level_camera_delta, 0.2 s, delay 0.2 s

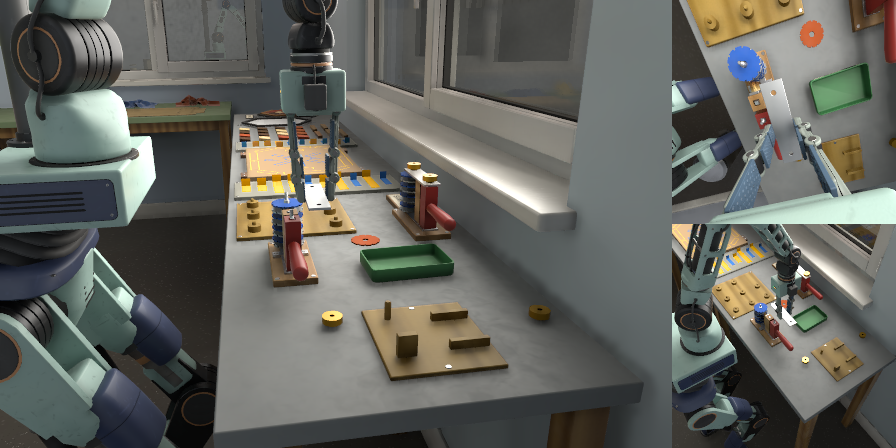R -36 233 858, 0 100 0, 99 0 14, 33. Base. Camera 384, 0 33 95, 100 1 0

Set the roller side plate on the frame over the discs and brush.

R455509550501497500493 B500500500
